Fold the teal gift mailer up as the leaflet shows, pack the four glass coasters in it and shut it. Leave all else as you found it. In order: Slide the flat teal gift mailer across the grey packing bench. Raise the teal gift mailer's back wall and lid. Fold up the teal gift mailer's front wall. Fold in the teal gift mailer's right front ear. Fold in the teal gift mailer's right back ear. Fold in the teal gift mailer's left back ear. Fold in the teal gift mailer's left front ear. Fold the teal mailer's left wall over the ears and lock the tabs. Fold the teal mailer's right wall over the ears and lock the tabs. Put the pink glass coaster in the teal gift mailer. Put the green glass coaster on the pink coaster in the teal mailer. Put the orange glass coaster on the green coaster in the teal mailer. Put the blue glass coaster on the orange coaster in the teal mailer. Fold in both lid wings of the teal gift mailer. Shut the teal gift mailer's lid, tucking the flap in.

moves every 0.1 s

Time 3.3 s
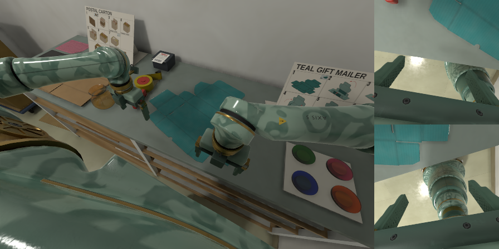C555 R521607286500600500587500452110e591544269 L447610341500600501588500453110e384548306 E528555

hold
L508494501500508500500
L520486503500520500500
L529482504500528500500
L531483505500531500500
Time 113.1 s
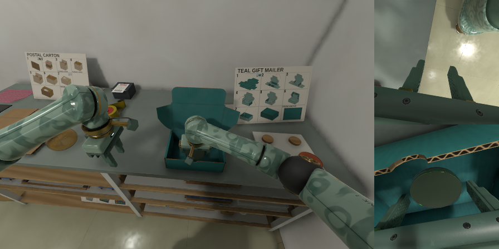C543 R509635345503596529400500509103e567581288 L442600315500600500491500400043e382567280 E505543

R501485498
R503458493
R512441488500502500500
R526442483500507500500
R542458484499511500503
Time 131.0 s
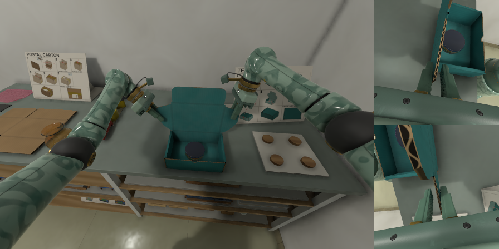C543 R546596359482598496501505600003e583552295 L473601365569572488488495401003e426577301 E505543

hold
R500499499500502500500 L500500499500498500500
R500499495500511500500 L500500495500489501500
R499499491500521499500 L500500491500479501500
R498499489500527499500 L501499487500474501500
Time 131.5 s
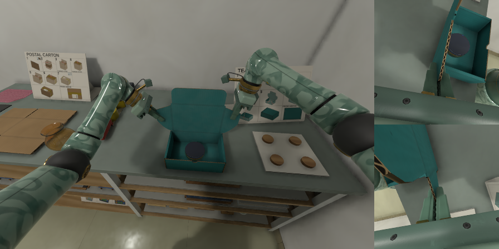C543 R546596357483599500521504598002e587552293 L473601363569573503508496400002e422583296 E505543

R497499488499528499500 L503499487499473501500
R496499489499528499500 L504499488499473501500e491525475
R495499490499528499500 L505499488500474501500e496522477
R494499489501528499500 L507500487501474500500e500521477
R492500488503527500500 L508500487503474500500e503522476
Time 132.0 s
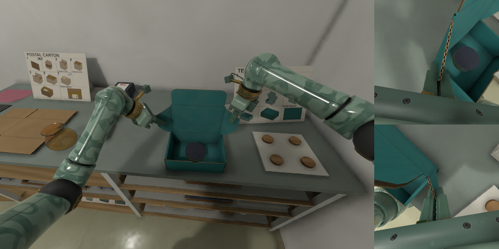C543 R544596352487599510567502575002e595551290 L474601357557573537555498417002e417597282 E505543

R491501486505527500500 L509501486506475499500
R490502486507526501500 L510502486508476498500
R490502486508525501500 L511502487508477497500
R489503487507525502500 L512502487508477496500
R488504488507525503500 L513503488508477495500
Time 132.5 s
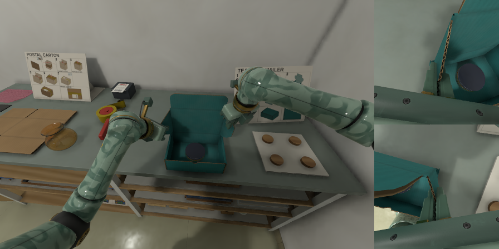C543 R540597346495596529594494534002e600550287 L477602351533564569588506452002e424609268 E505543

R487505489508525504500 L513503489509477495500
R487505490508524504500 L514503490508478494500
R486505491508524505500 L514503491508478493500
R486506492508524506500 L515504492508479492500
R486507492509522506500 L514504492508481492500
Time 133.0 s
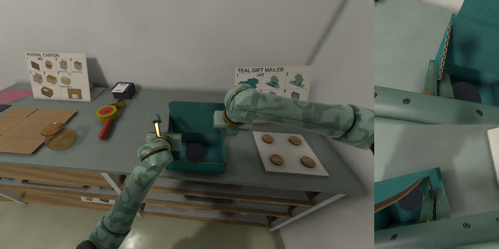C543 R535599342506589545599501486003e599550288 L482605348502549587600500498002e441616253 E505543

R489509491512512504500 L511506492511490494500
R493512489516503501500 L508509491515499496500
R494515488517499499500 L507511490517503498500
R495515488517498498500 L506512490517503498500e471501487
R495516490516497498500 L507512491516504498500
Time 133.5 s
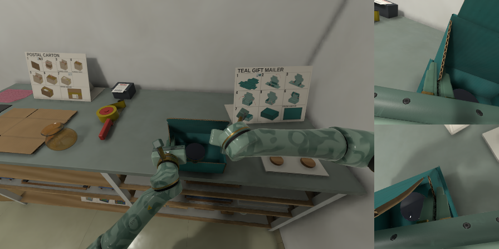C543 R534605337509571569597508479003e599557286 L482610344497520598600493505002e435618243 E505543

R495516491515498498500 L507512493515504499500
R495511494509498498500 L507509494509504500500
R495506497
hold
hold
R496503499498497499520 L506502497499507503500
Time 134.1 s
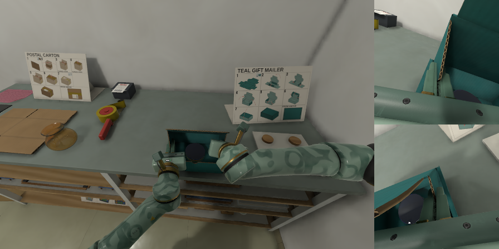C543 R534607335510562578598509480003e599563285 L482612343497508600600492504002e431618240 E505543

R496503499498497499540 L505502497499510506500
R496503499498498499540 L503502497499511507500
R498498498 L498502499499509506500
R498487485
R499476473499498499500 L500502499499502501500
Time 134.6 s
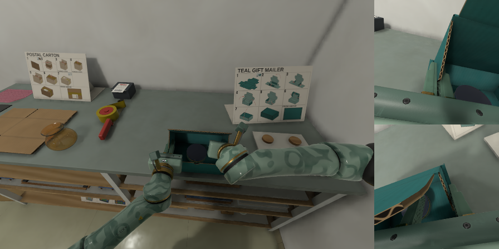C543 R532606332509563577598508482045e599563285 L482612343510508599600501490002e421616242 E505543

R510477478495491498500
R523484492491484496500
R530488500488480495500
R530488502487479495500
R529488502487479496500
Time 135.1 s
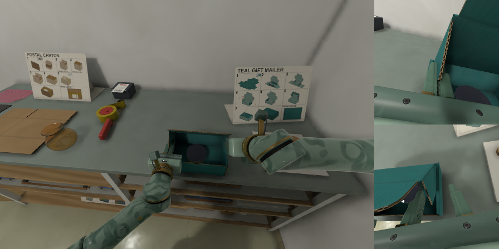C543 R541599327496573568600502504045e616552274 L482612343510508599599501490002e421616243 E505543

R527487502488479496510
R516483504488477494500
R504480507488475492518
R496479509488473490500
R496479509488473490510
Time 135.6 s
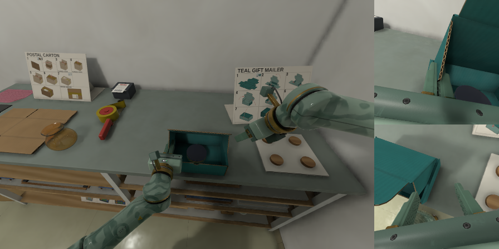C543 R549589330481589542588496548064e621541269 L482612343510508599599501490002e421616243 E505543

R496479508488473490500
R496479508488473490510
R495479508488473490500
R492480509488474490500
R472486509492477491500
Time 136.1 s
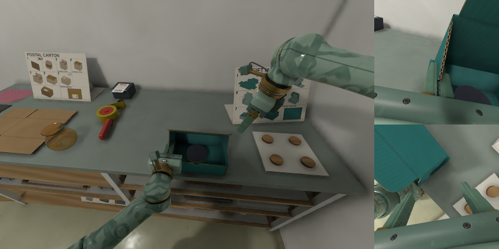C543 R547579334483597515558498582084e610532280 L482612343510508599599501490002e421616243 E505543

R450492509496479492500
R437496508498480492500
R436496508498480492500
R437496509498481492500
R441499508499482493500
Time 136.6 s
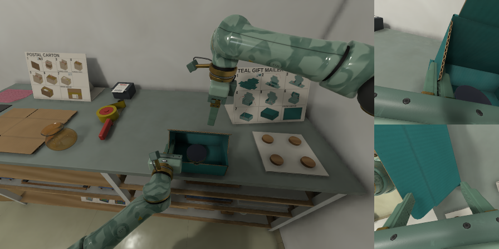C543 R517575340496600501519500598084e577527296 L482612343510508599599501490002e421616243 E505543

R462510502500489496500
R485521495
R499525489501500500500
R501525486
R500526487
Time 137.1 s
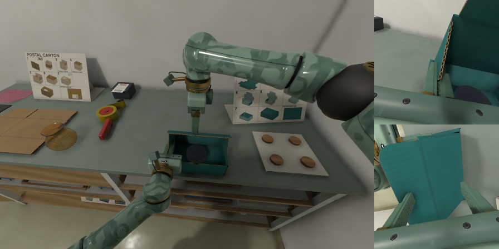C543 R507584337500600500509500600084e568531299 L482612343510507599599501490002e421616243 E505543

R500529491
R501531496
R501530501
R502528509
R502526515
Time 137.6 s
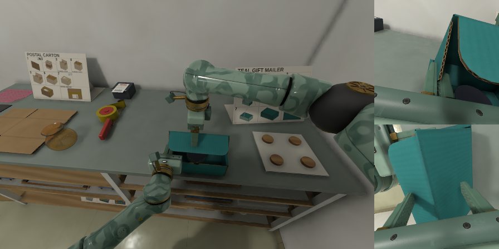C543 R507596335500600499509501600084e569540299 L482612343510507599599501490002e421616242 E505543

R502522521
R502517523502500500476
R502510512504500500500
R501503498506501500500
R501501495505501500500
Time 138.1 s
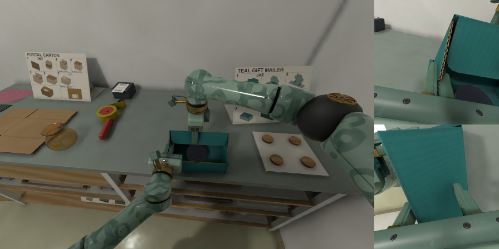C543 R507604341501600502509498600061e567545299 L482612343509508599600502491002e422616243 E505543

hold
hold
R501500501501500500500
hold
hold
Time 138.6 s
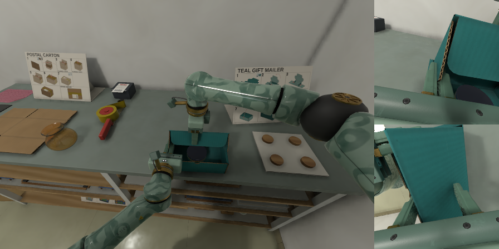C543 R507604341500600505509495600061e568544299 L482612343509508599600502491002e422616243 E505543

L500500500500500500500
hold
hold
hold
L500500500500500500516
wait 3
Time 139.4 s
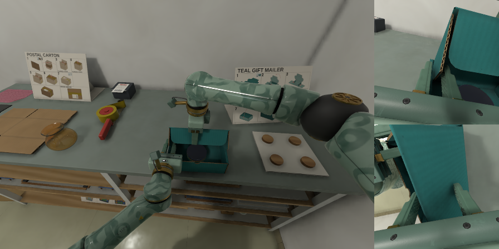C543 R507604341500600505509495600061e568544299 L482612343509508599600503491018e422617243 E505543

L500499499
L500499488499501499500
L500500475499502499500
L499499468500501499500
R500501499500500500504 L496497468500500499519
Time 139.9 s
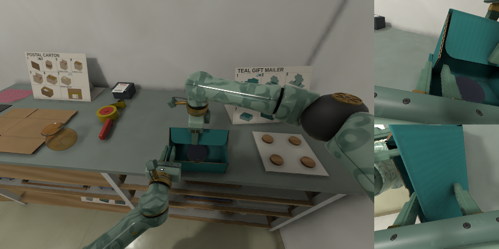C543 R508604341500600505509495599061e568545299 L482612333510509599599501490018e419617236 E505543

R500504497502500500500 L481494476e478494481
R499509494504500499504 L463490486500500500532e462487487
R499512492507500499500 L452486495e455482492
R499513491509500499500 L450482500500500500510e455478494
R499513491509500500500 L451480504e456475497
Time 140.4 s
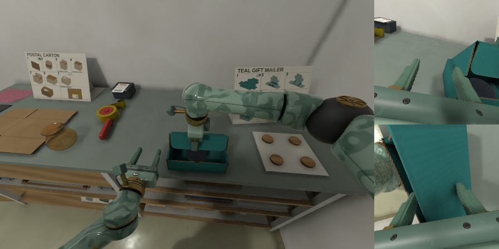C543 R507608338502599517509483598070e571546299 L461605328511509599599501489060e401609229 E505543

R499512492507500500500 L453479505e458472499
R499511493505500500500 L468485504e472480500
R499511493502500500503 L486493502e489492500
R499511493
R499509494497500500500
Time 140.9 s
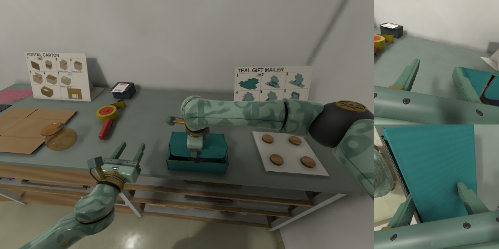C543 R507612335502597524509476597074e573548298 L450600329511509599599501489060e389601229 E505543

R499508495494500501500
R499507495491500501505
R499507495489500501500
R499506495488500501504
R499505495488500502500
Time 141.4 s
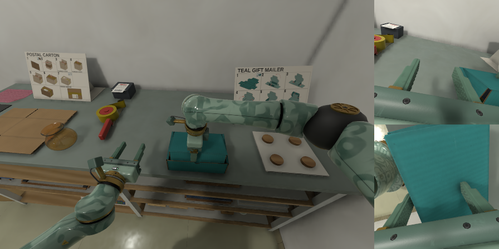C543 R507615333501600510509490599084e572550298 L450600329511509599599501489060e389601229 E505543

R499503495488500502507 L500499500
R499504494489500501500
R499506493490500501505
R499509493491500501500
R500510495493500501500
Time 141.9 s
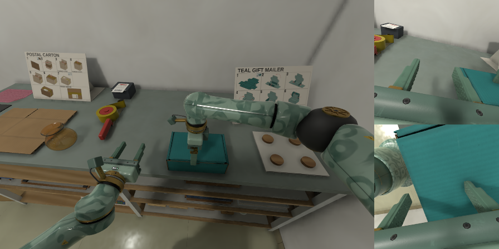C543 R507617331499600494509507599097e569552298 L450600329511509599599501489060e389601229 E505543

R500507496
R500504496
R500503497498500500500
hold
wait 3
L501500501
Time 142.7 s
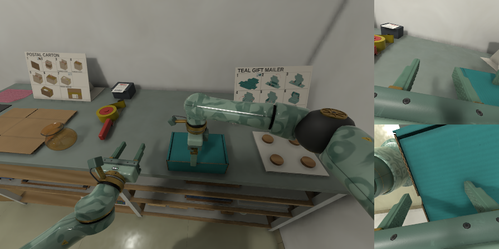C543 R507618330499600493509507599097e569553298 L450600329511509599599501489060e389601229 E505543

hold
hold
hold
R506483495
R515464492
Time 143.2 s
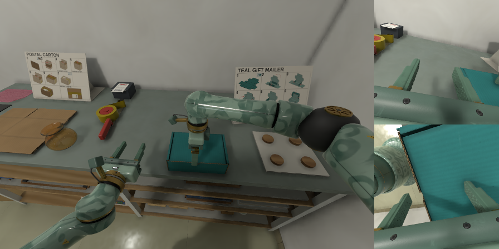C543 R508614329499600492509508599096e570551298 L451600329511509599599501489060e389601229 E505543

R527457490
R535464487
R542472485
R546478484
R548483483
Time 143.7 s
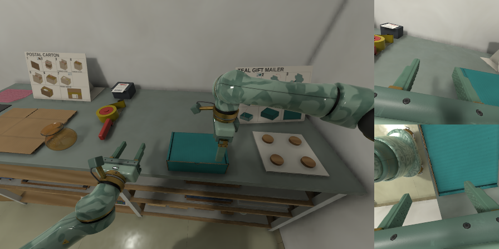C543 R528598322499600492509508599096e590540293 L451600329511509599599501489060e389601229 E505543

R546487484
R529492489
R511496495
R501499499 L499500500
hold
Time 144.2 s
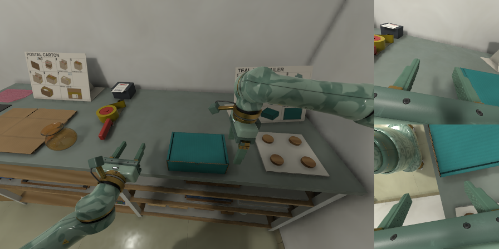C543 R538596319499600491509509599096e602538287 L451600329511509599599501489060e389601229 E505543

hold
hold
hold
R500499499
hold
R501500499
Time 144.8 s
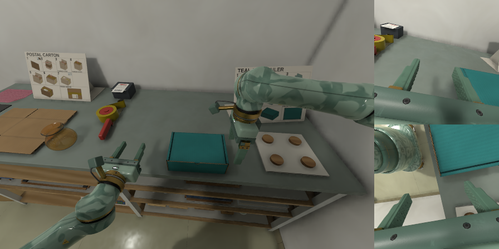C543 R538596318499600491509509599096e601538287 L451600329511509599599501489060e389601229 E505543

hold
R500500500
hold
hold
hold
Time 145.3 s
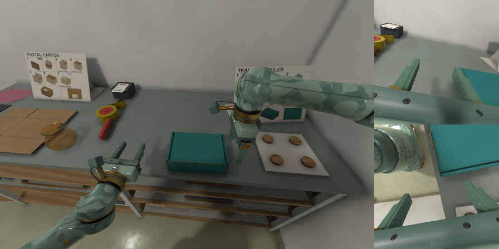C543 R538596318499600491509509599096e601538287 L451600329511509599599501489060e389601229 E505543

hold
hold
hold
hold
hold
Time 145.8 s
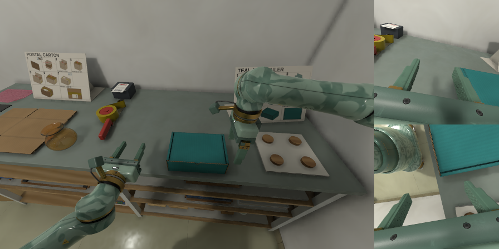C543 R538596318499600491509509599096e601538287 L451600329511509599599501489060e389601229 E505543

done
